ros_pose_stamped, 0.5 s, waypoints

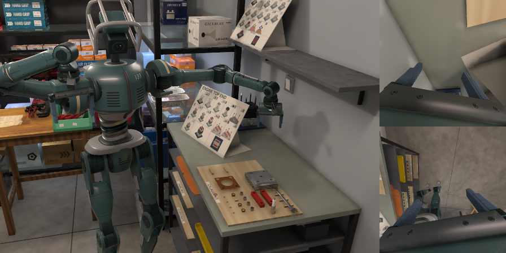R 360 -298 418, 0 0 -100, 0 -100 0, 110. L 380 653 171, -13 22 -97, -73 -68 -6, 96. Base. Camera 1453 -595 842, -75 53 -40, 57 82 1
right_pose: {position: {x: 0.3597, y: -0.2982, z: 0.4177}, orientation: {x: 1.000, y: 0.000, z: -0.001, w: 0.000}}
right_gripper: {position: 0.1100}
left_pose: {position: {x: 0.3803, y: 0.6531, z: 0.1709}, orientation: {x: -0.910, y: 0.394, z: 0.106, w: 0.076}}
left_gripper: {position: 0.0961}
base: {forward: 0.0000, left: 0.0000, turn_left: 0.000}

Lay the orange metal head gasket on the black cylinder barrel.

right_pose: {position: {x: 0.3595, y: -0.2983, z: 0.4176}, orientation: {x: 1.000, y: 0.000, z: -0.001, w: 0.000}}
left_pose: {position: {x: 0.4459, y: 0.4630, z: 0.1175}, orientation: {x: -0.957, y: 0.286, z: 0.034, w: 0.039}}
